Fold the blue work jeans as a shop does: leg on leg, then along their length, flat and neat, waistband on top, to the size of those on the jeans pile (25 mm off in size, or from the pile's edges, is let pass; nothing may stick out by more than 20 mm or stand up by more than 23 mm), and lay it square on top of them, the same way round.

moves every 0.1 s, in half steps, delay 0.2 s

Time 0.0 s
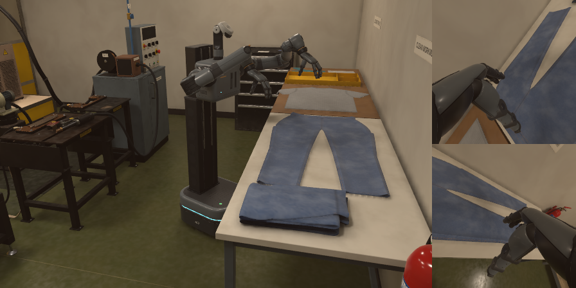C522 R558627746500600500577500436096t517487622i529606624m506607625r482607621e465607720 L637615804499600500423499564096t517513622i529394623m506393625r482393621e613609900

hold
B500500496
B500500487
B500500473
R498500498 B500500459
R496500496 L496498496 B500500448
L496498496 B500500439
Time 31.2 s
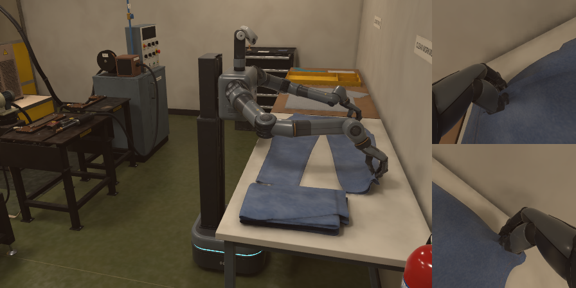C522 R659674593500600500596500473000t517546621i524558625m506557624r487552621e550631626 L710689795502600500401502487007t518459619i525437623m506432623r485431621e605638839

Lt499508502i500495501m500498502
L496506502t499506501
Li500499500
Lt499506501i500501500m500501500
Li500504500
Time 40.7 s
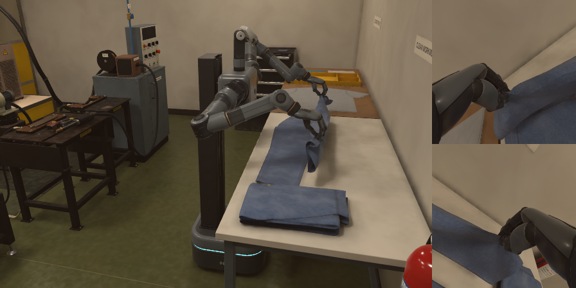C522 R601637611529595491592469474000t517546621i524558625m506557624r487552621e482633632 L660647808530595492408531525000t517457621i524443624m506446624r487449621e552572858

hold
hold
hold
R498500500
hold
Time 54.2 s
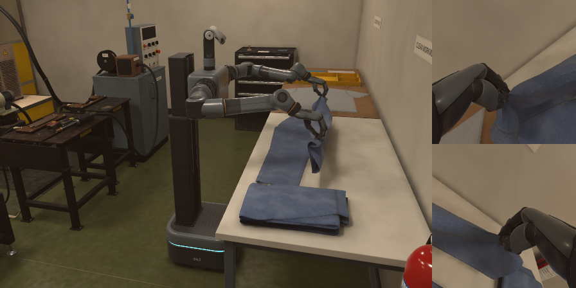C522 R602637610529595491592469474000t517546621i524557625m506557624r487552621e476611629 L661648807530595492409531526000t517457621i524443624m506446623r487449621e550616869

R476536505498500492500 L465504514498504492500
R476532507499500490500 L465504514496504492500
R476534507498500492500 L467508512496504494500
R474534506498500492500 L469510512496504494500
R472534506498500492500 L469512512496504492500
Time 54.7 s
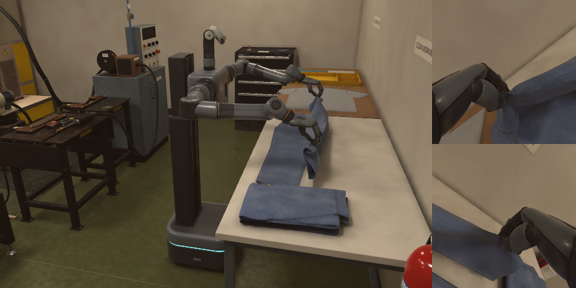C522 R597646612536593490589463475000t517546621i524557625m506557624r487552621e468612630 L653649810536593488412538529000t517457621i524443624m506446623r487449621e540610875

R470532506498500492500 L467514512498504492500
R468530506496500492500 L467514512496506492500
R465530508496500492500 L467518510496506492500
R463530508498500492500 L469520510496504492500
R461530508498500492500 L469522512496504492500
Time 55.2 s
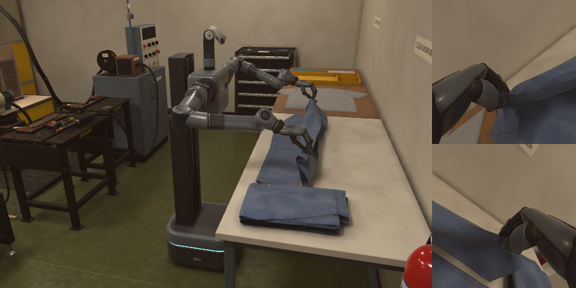C522 R589655614543589488586455476000t517546621i524557625m506557624r487552621e457625633 L645653813542589484416545531000t517457621i524443624m506446623r487449621e531609878

R459530510497500490500 L469526512496506492500
R457528510497500490500 L469528512496506492500
R455528509498500492500 L469528512496504492500
R457524510498500492500 L471528512496504492500
R474516506 L482518507
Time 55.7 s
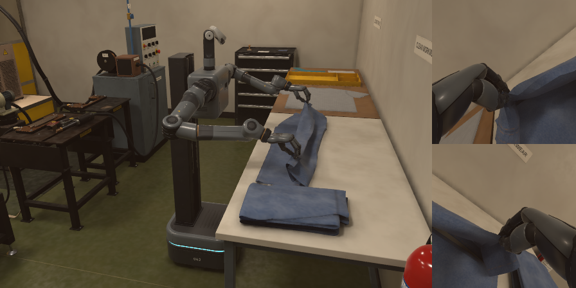C522 R578663617551585486582447477000t517546621i524557625m506557624r487552621e445638642 L636660815548585480422553533000t517456621i524443624m506446623r487449621e519623881

R490506501
R500500500500500500500
hold
hold
hold
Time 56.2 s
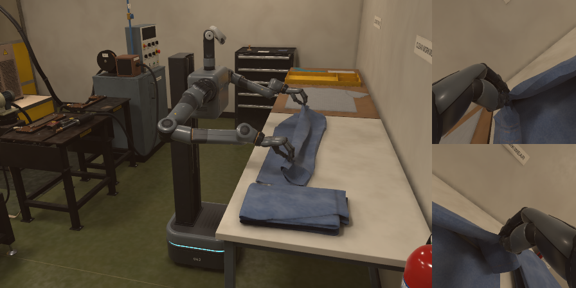C522 R575665617553584485581445477000t517546621i524557625m506557624r487552621e441641646 L634663816550584478423554534000t517456621i524443624m506446623r487449621e516627880

hold
hold
hold
hold
hold
hold
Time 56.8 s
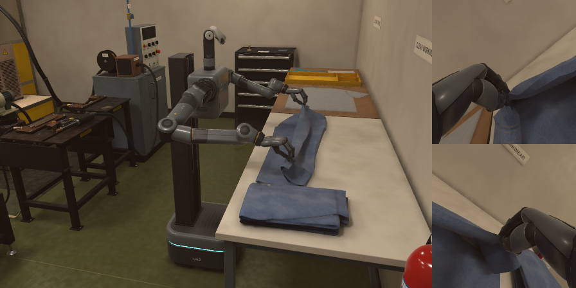C522 R575665618553584485581445477000t517546621i524557625m506557624r487552621e441641645 L634662816550584478423554534000t517456621i524443624m506446623r487449621e516627880

hold
hold
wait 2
R484512503498500498500 L488512505498502498500
R470524506498500496500 L477526509498502496500
R463526508498500494500 L471528508498504494500
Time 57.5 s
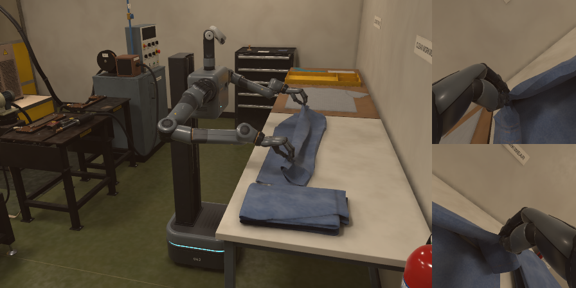C522 R574666618553583485580445478000t517546621i524557625m506557624r487552621e440642647 L634664816550584478424555534000t517456621i524443624m506446623r487449621e514629880

R465524508498500494500 L473526508496504494500
R470526506498500494500 L477528509496504496500
R472526506498500494500 L480528507498504496500
R474524506498500496500 L480526507498504494500
R476522507498500496500 L482524507496502494500
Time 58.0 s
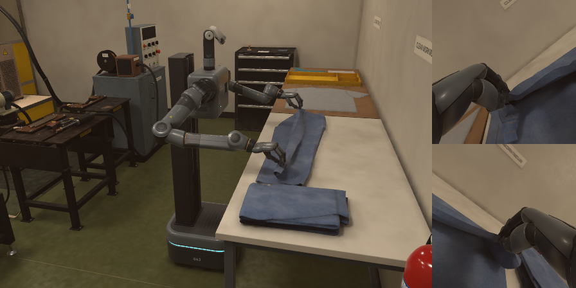C522 R565673620558580484577440478000t517546621i524557625m506557624r487552621e433648657 L627671818553580474428559535000t517456621i524443624m506446623r487449621e505639878

R478518505 L484522507
R480518503500500496500 L486522505498502498500
R482516503 L488520505
R482516503500500498500 L488518505500502498500
R484514503498500498500 L488518503500502498500
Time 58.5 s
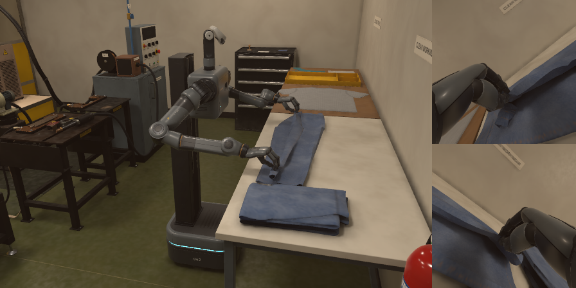C522 R559678621560578483575437479000t517546621i524557625m506557624r487552621e429651664 L623677820556578472430563535000t517456621i524443624m506446623r487449621e498645875

R486514503 L490518503498502498500
R488512503500500498500 L492516504
R490512503500500498500 L494514504
R492508502 L496508502
hold
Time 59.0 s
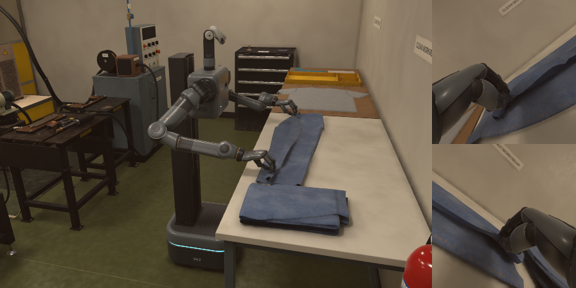C522 R556682622562577483574436479000t517546621i524557625m506557624r487552621e427653668 L620682821557577470432564535000t517456621i524443624m506446623r487449621e495648872

L498500500
hold
Lt504474487i498520492
R500498500502500504500t503518492i499485494m500494498r500501500 L500498500502500504500t503482492i499515494m500505498r500499500
R500498500503500510500t501502499i500494498m500499500r500505500 L500498500506500508500t501497499i500506498m500499500r499494500
R500498500503500512500t500489502i500502500m500503501r499508499 L500498502507500512500t500509502i500498500m500494501r499492500
R500498498503500514500t500489502i500501499m500502500r500505500 L500498500505500512500i500499500m500496501
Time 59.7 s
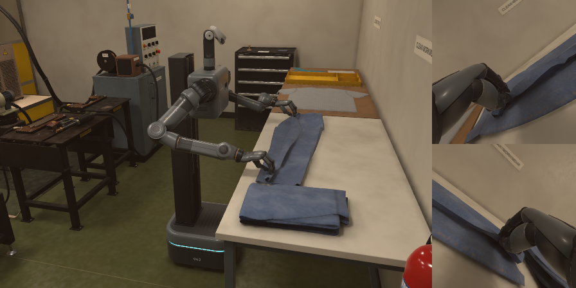C522 R556682622560578483575438479000t517545621i524558625m506557624r487552621e426650666 L620682821555578471430562536000t517457621i524443625m506446624r487448621e496646874

R500496498503500514500t500485502i501506500m500506500r499507500 L500498500505500512500t500513502i501494500m500493501r499493500
R500496500503500512500t500494501i500503500m500502500r500503500 L500498500507500512500t500505501i500497500m500498500r500497500
R500498500503500512500t500494500i501506500m500506500r499506500 L500498500507502512500t500506500i501494500m500494500r499494500
R500498500505500514500t500499500i500502500m500502500r500503500 L498498500505500512500t500501500i500498500m500498500r500498500
R500498500505500514500t500495500i501506500m500506500r499506500 L498498500507500512500t500505500i501494500m500494500r499494500
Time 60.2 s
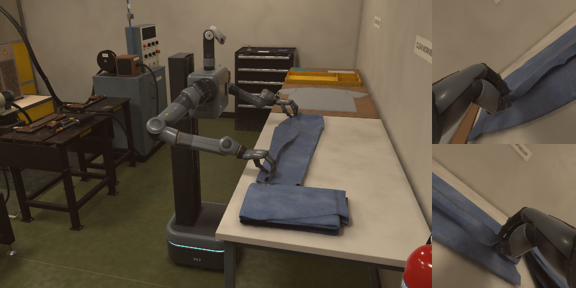C522 R555682622550586486583448477015t517531624i525562624m506562624r486562621e427642658 L620682821545586476424551540014t517469624i525438625m506438625r486438621e503633880

R500498502503500512500t500498500i500502500m500502500r500502500 L498498500507500512500t500502500i500498500m500498500r500498500
R498498500503500512500t500494500i501505500m500506500r500505500 L498498500507500512500t500506500i501494500m500494500r499494500
R498498500503500514500t500498500i500502500m500502500r500502500e510450471 L498500500507500512500t500502500i500499500m500499500r500498500
R498500500505500516500t500495500i500505500m500505500r500505500 L498500500507500514500t500506500i500495500m500495500r500495500
R498500502505500518500t500498500i500502500m500502500r500502500 L498500502509500517500t500502500i500498500m500498500r500498500
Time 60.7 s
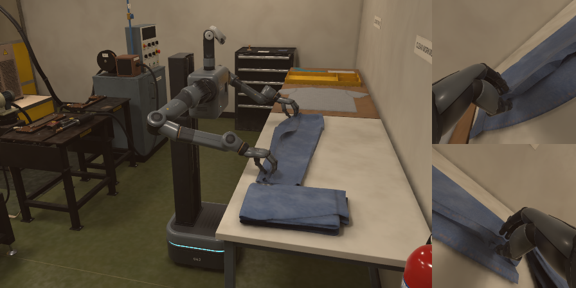C522 R554682622538592489588460475027t517525624i525568624m506569624r485569621e429631651 L619682821535592482419539543026t517474624i525432625m506431625r485431621e510619882

R496500502505500520500t500495500i500505500m500505500r500505500 L496500502511500517500t500505500i500495500m500495500r500495500
R494502502505500520500t500498500i500502500m500502500r500502500e517448477 L494502504511500519500t500502500i500499500m500499500r500499500
R492500502507500520500t500495500i500504500m500504500r500505500e515464483 L492502504509500519500t500505500i500495500m500495500r500495500
R490500501507500520500t500498500i500502500m500502500r500502500e515474487 L492502502509500519500t500502500i500498500m500498500r500499500e519464491
R490502503505500520500t500495500i500504500m500504500r500504500e513480489 L490502501509500519500t500505500i500495500m500495500r500495500e519464487
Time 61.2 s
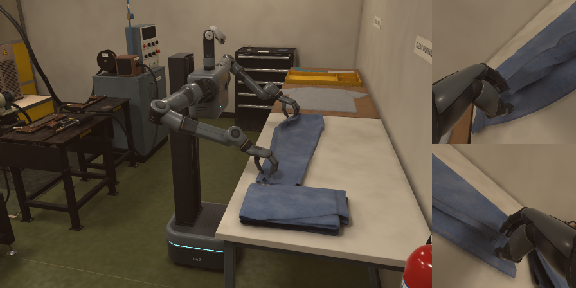C522 R553683623521598494594478474036t516521624i526573624m506574624r485574621e434617644 L617683822520598490414522545035t517479624i526427625m506427625r485427621e520600880

R490500503505500518500i500503500m500503500e513488491 L488502501509500517500e519468487
R494500502503500512500 L490506499507500512500e510488495
Rr500501500
L500500502
hold
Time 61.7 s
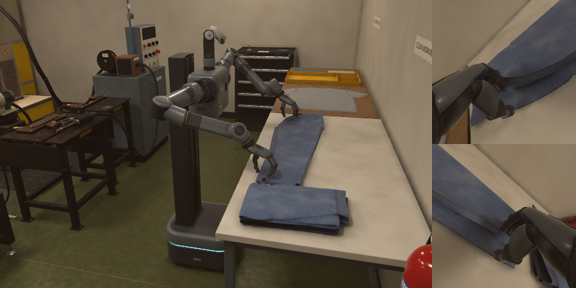C522 R550683623506600498596493473046t516515624i526578624m506578625r485578621e436614642 L614683823506600496412507547046t517484624i526422625m506422625r485422621e523595878

Ri500501500m500501500r500501500
R500498500t500498500i500502500m500502500r500502500 L500498500t500502500i500498500m500498500r500498500
R498496500t500499500i500501500m500501500r500501500e498510502 L500494500t500501500i500500499m500500499r500500501
R498492502500500502500t500496500i500503500m500503500r500503500e494514504 L498492502502500502500t500504500i500496500m500496500r500497500
R496490502t501499500i500501500m500501500r500501500e496514504 L496488502t500501500i500499500m500499500r500499500
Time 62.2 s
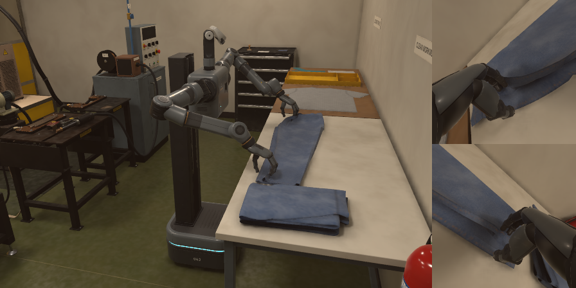C522 R550683623506600498596493473049t516514624i526579624m506580625r484580621e436614642 L614683823506600497412507546048t517486624i526421625m506421625r484420621e523595878

R496486502502500502500t501496500i500504500m500504500r500504500e496510504 L496486500t500504500i500495500m500495500r500495500
R496484502502500502500t500499500i500501500m500501500r500501500e494512506 L496484502500500502500t500501500i500499500m500499500r500499500e488510505
R496484502t500495500i500505500m500505500r500505500e494514506 L494484502502500504500t500505500i500495500m500495500r500495500e486516507
R494482502500500502500t500499500i500501500m500501500r500501500e494514506 L494482502t500501500i500499500m500499500r500499500e481516509
R492480502500500504500t500496500i500504500m500504500r500504500e494512506 L492480502t500504500i500497500m500497500r500496500e482514507
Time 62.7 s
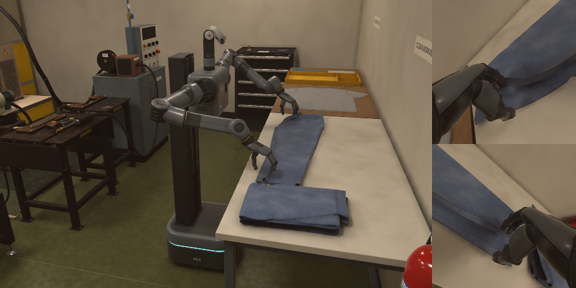C522 R549679624505600499596495473056t517510624i527583625m506583625r484583621e434618644 L613679823504600498412504546056t517489624i527417625m506416625r484417621e519597879

R492478502t500499500i500501500m500501500r500501500e494512508 L490476503502500502500t500501500i500499500m500499500r500499500e480516507
R490474501502500502500t500497500i500503500m500503500r500503500e491520510 L488472507t500503500i500497500m500497500r500497500e473522508
R486470503502500502500t500499500i500501500m500501500r500501500e489528511 L483470509502500502500t500501500i500499500m500499500r500499500e469530510
R484466505500500502500t500498500i500502500m500502500r500502500e491532514 L481468511t500503500i500498500m500498500r500498500e465538508
R484464505500500504500m500501500e493534514 L479464511500500502500t500502500i500499500m500499500e464542504
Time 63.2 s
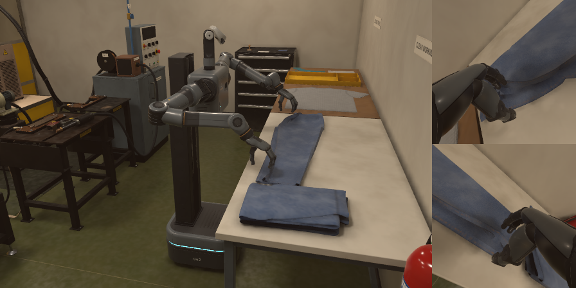C522 R546672625502600500596498473063t517507624i527587625m506587625r484587621e432623646 L610672825502600499412502546063t516493624i527413625m506413625r484413621e512603881

R482462505t500498500i500502500m500502500r500502500e493524512 L477460513502500504500i500498500m500498500e468544504
R482460505502500502500 L477460515e470544502
R486472505 L483472511e478530501
R494486502 Le494510500
R500498500 L500498500
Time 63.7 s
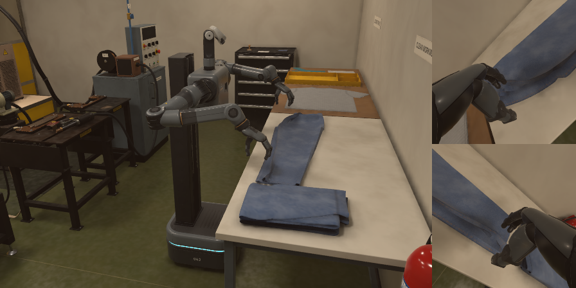C522 R541663626501600500596499473067t517505624i527589625m506589625r484589621e429628649 L604662828501600500411501547067t516495624i527411625m506411625r484412621e504614883

hold
hold
hold
R504504498500500502500 L506504506500498500500i500501500r500502500
R510508495500500504500 L513506513500494500500t501495500i500504500m500502500r500504500
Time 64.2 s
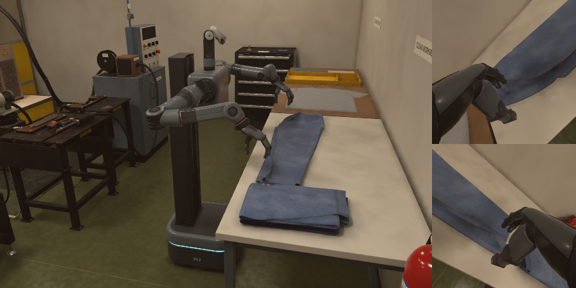C522 R541662626500600500596500473067t517505624i527589625m506589625r484589621e429628649 L604662828500600500412500547067t516495624i527411625m506411625r484412621e504614883

R512510493502500504500 L517506515500494500500t500499500i500503500r500501500
R510512495502500504500 L515506513500494500500t500496500i499505500m500505500r500505500
R510510497502500504500 L513506513500494500500t500496500i500505500m500505500
R510508497500500504500 L513508515500494500500i500505500m500505500r500505500
R510510495500500504500 L515508515500496500500t500496500i500504500m500505500r500504500
